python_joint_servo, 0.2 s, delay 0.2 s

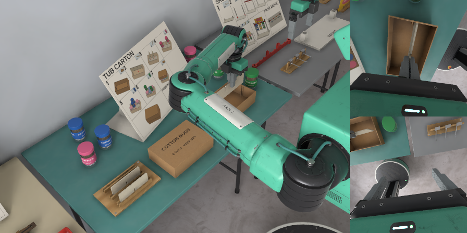R joints 142 67 -121 118 -65 97 -133, 449 -357 309, 0 0 -100, 0 -100 0, 110. L joints 93 -3 -96 73 -85 85 -13, 584 -143 118, -1 0 -100, -100 -3 1, 2. Torso joints 577. Base. Camera -115 778 1028, 55 -48 -68, -70 -71 -7
right.servo_j([2.474, 1.174, -2.106, 2.065, -1.143, 1.697, -2.314])
right.gripper.move(0.110)
left.servo_j([1.628, -0.048, -1.673, 1.273, -1.480, 1.487, -0.223])
left.gripper.move(0.002)
torso.move(0.577)
base.move(0.000, 0.000, 0.000)

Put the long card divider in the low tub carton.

left.servo_j([1.605, -0.041, -1.690, 1.288, -1.511, 1.450, -0.221])
left.gripper.move(0.000)
